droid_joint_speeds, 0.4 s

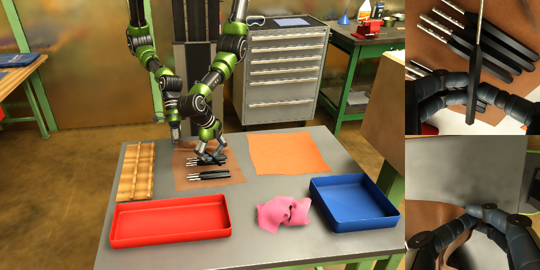R joints -30 -18 100 -19 -46 -150, 374 -83 873, 0 0 -100, -99 -15 0, 0, tips 0 -3 141, 12 1 143, -12 6 145. L joints -26 21 60 -23 -109 -31, 520 60 891, 12 -1 -99, -54 84 -7, 7, tips 0 13 129, 12 -11 130, -12 -11 130. Torso joints 806. Base. Camera 1395 76 1560, -84 -4 -54, -3 100 -4

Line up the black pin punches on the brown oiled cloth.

[0.00, -0.01, 0.01, 0.00, 0.00, 0.00, 0.86, 0.000, -0.073, 0.031, 0.000, 0.061, 0.020, 0.000, 0.065, 0.021, -0.02, -0.15, 0.25, -0.33, 0.13, -0.59, 1.00, 0.000, 0.000, 0.000, 0.000, -0.003, 0.002, 0.000, -0.003, 0.001, 0.000, 0.000, 0.000, 0.000]
